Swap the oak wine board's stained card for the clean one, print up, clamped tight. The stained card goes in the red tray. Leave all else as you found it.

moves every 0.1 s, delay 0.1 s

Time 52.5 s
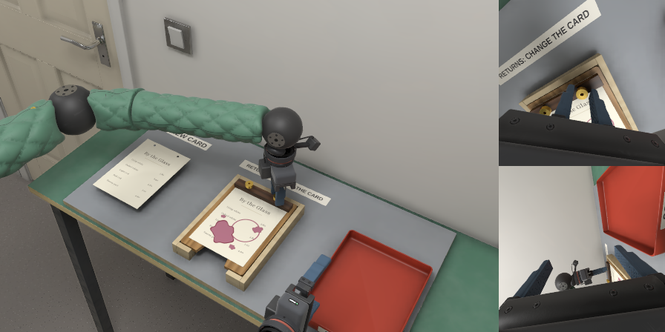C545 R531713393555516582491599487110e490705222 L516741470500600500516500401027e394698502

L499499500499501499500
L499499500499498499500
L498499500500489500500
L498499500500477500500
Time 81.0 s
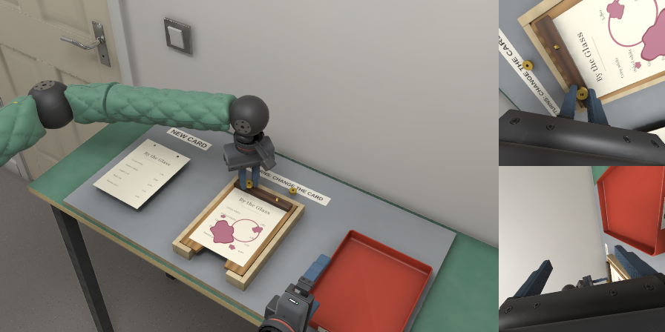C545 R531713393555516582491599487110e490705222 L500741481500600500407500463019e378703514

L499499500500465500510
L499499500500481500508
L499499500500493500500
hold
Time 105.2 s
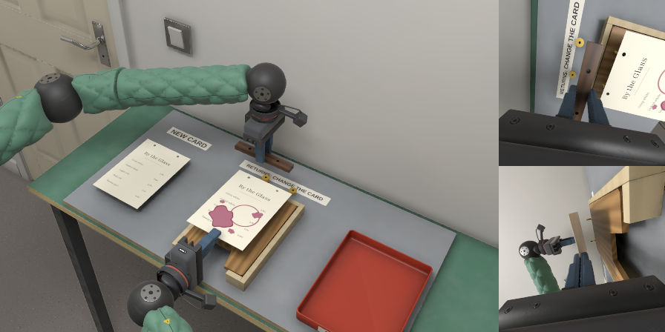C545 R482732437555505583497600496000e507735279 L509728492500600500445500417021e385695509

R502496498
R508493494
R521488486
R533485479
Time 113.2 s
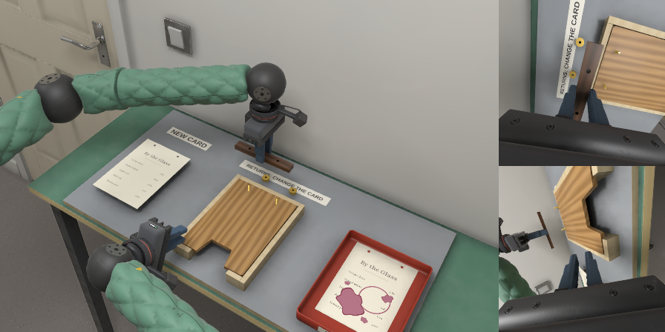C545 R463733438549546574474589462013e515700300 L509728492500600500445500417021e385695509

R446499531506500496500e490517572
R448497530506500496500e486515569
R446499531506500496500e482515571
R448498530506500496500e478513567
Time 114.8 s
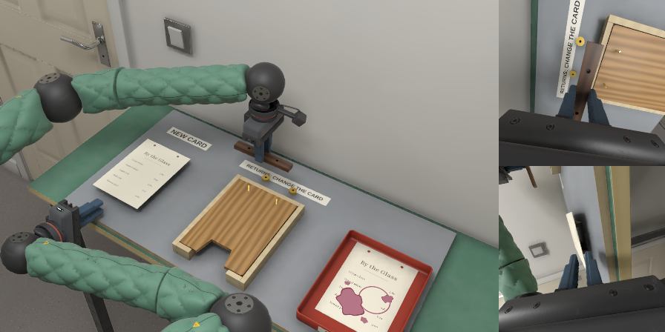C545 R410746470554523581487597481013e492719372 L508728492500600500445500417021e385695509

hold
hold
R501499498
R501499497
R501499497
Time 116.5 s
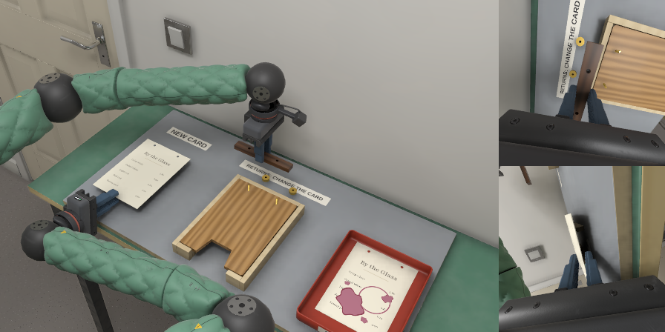C545 R418748480554523581487597481013e493718370 L508728492500600500445500417021e385695509

R501494501505500497500e501498499
R500492499508500495500e499498501
R499491499508500495500e499499501
R499493499506500496500e500500500
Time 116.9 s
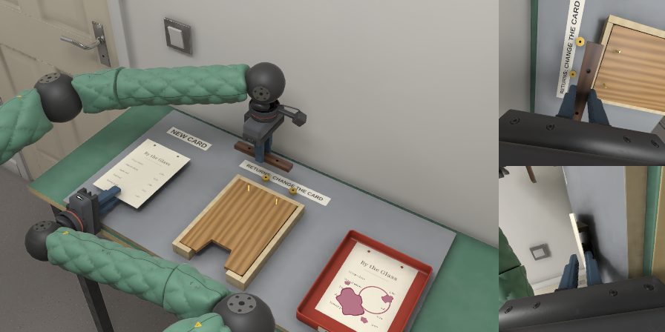C545 R419746481555517582490598486013e493716371 L508728492500600500445500417021e385695509

hold
hold
hold
R500499498500500500487
hold
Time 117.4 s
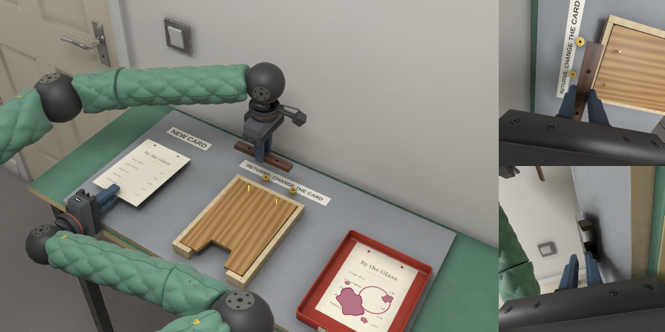C545 R419745481555509583495600492013e493716371 L508728492500600500445500417021e385695509

hold
hold
hold
hold
R499496499501500500500
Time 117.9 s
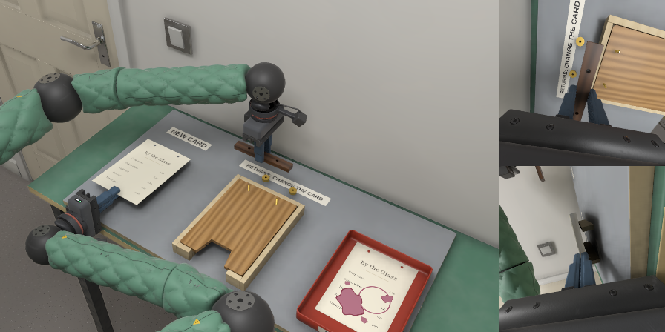C545 R419745481555509583495600492000e493716371 L508728492500600500445500417021e385695509

R499491499501500499500
R500482499502500498500
R500475499503500498500
R500472499504500498500e503487498
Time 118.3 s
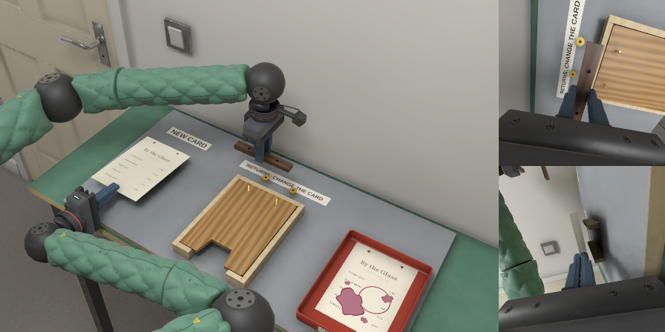C545 R419742481555507583496600494000e493714371 L508728492500600500445500417021e385695509

R499474498504500498500e502487499
R499482498
R499492499501500499500
R500496499
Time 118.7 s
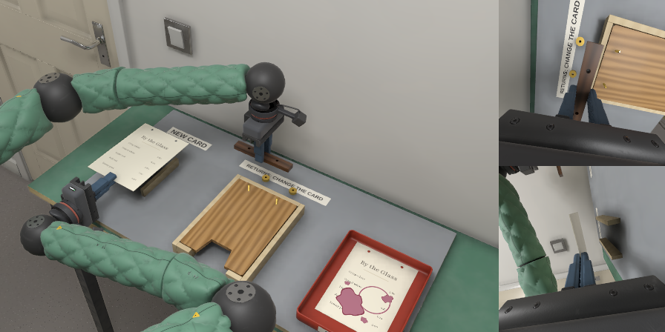C545 R419732481556502583499600498000e493709372 L508728492500600500445500417021e385695509

hold
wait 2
R503498496
R508498492
R520499483
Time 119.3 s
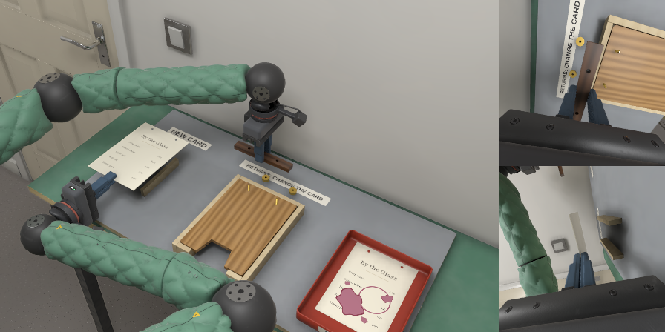C545 R419732481556502583499600498000e494709371 L508728492500600500445500417021e385695509

R532499474e523497459
R541498467e527493448
R544497464e528491441
R545499463e526492437
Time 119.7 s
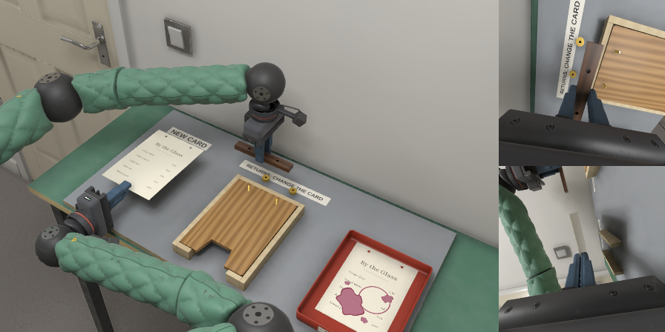C545 R431732472556502583499600498000e502707357 L508728492500600500445500417021e385695509

R546499464e524493433
R545498464e520495432
R545499464e516494432
R546499463e513493429
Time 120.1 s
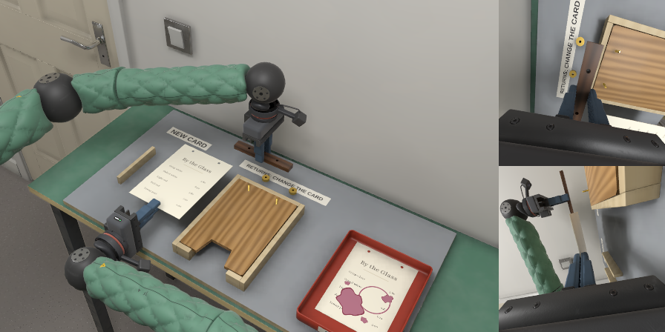C545 R450732457555502583499600498000e511703331 L508728492500600500445500417021e384695510

R545498464e509493430
R545499464e505495430
R543502465e501497434
R535504472e499498447
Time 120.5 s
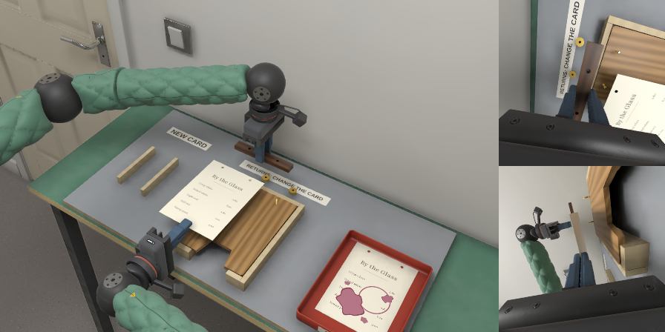C545 R469732442555502583499600498000e515699302 L508728492500600500445500417021e384695509

R524507480499500501500
R513507490
R504507497
R500503501
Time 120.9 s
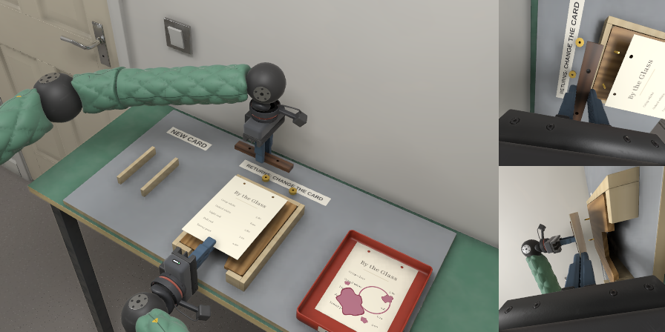C545 R480735433555503583498600498000e514699285 L508728492500600500445500417021e384695510

hold
hold
hold
hold
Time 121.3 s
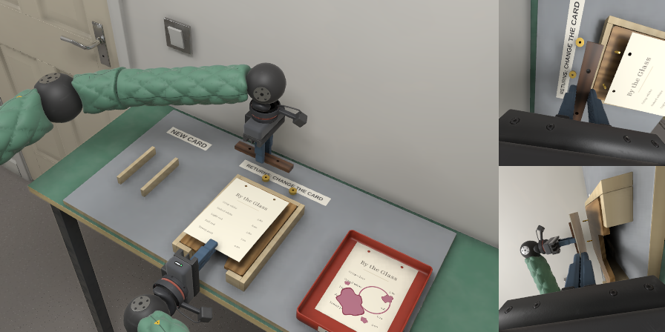C545 R480736433555503583498600497000e514700285 L509728492500600500445500417021e385695509

R498499500
R497499502
hold
hold
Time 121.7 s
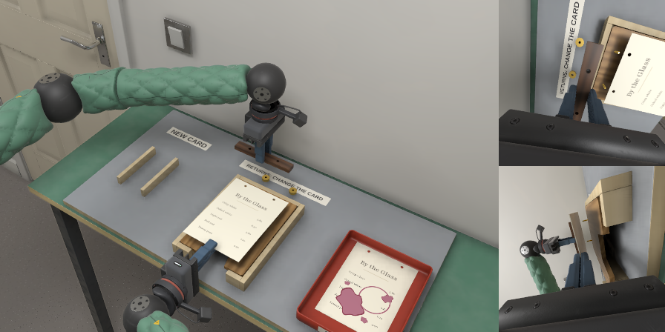C545 R480736433555503583498600497000e514700285 L508728492500600500445500417021e385695509

R498498500
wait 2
R499499501
hold
R501500503
R502501506
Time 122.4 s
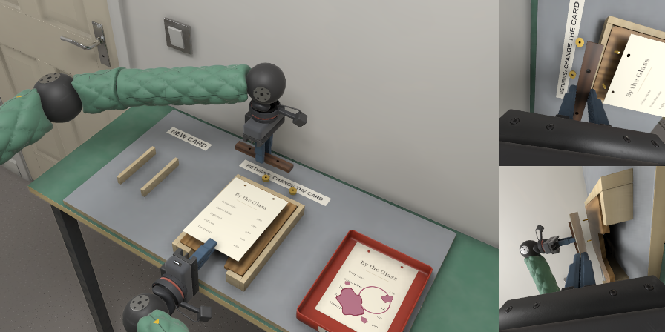C545 R480736433555503583498600497000e514700286 L508728492500600500445500417021e385695509

R503502507
R503501507
R502500504
R500499503
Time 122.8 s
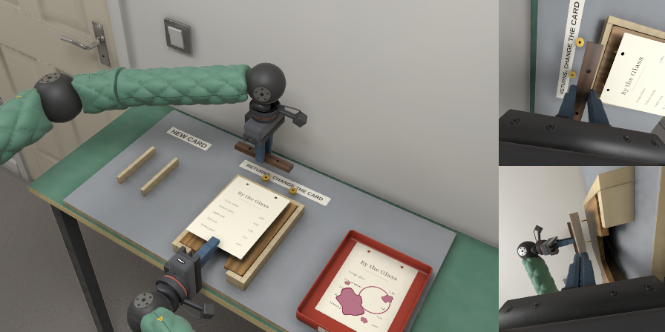C545 R482737436555503583498600497000e514701287 L509728492500600500445500417021e385695509

R499500501
Re500500504
R498501500
R498503500
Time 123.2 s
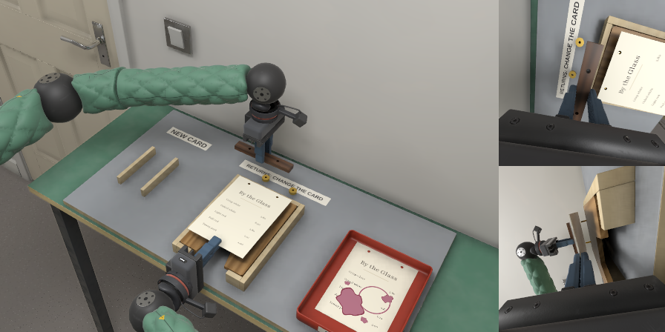C545 R482738436555503583498600497000e514701287 L508728492500600500445500417021e384695509

R498505500
R499504500
R498502500
R498501500
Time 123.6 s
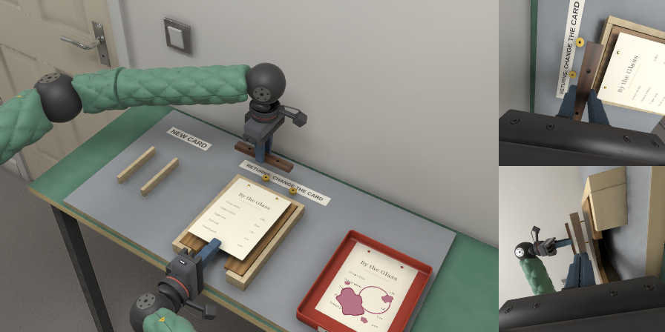C545 R482740436555503583498600497000e514702288 L508728492500600500445500417021e384695509

hold
hold
hold
R499500500
R499501500
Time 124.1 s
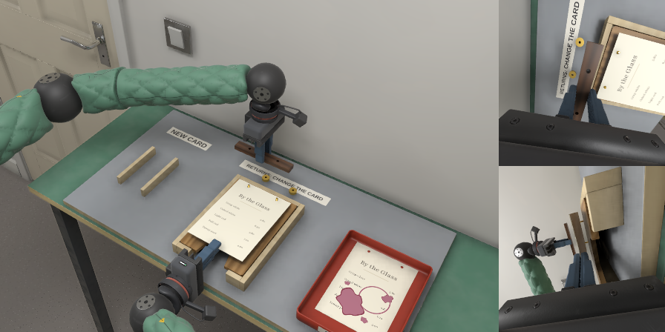C545 R482741436555503583498600497000e514702288 L508728492500600500445500417021e384695509

R499504500
R498506501
R498507501e500505506
R499506500
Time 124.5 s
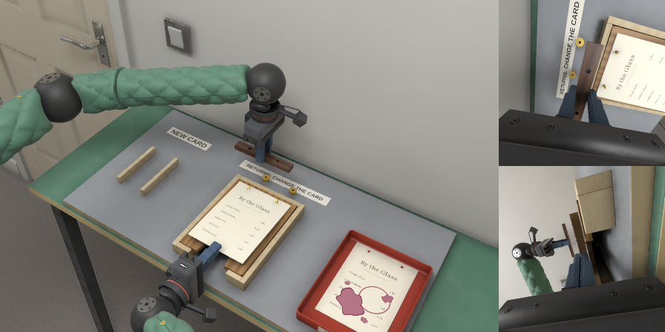C545 R482743436555503583498600497000e514704288 L508728492500600500445500417021e384695509

R499503500
R499501500499500500513
hold
hold
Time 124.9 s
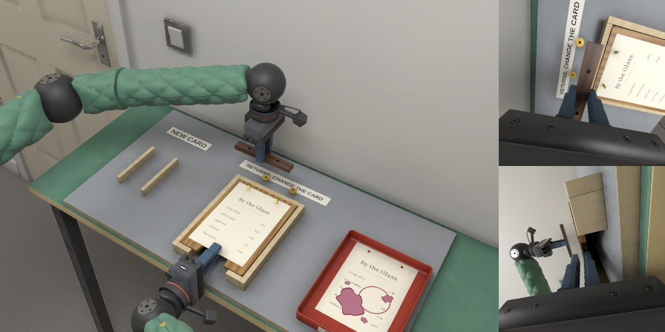C545 R482745436555504583498600497013e514705289 L509728492500600500445500417021e385695509

hold
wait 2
R497499498 L499500498
R495499494 L499502494
R490499486 L500508487
